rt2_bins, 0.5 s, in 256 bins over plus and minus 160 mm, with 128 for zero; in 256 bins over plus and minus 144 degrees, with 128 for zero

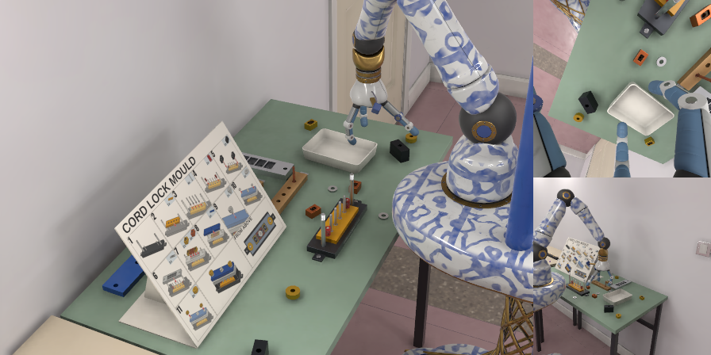R 380 -168 136, -3 1 -100, 100 7 -3, 129, tips 0 -116 123, 44 25 147, -44 25 147. Base. Camera -243 1433 1209, 41 -71 -57, -88 -47 -5

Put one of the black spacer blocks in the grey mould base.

0 102 53 98 128 127 157 22 128 128 128 128 128 128 128 128 128 128 128 128
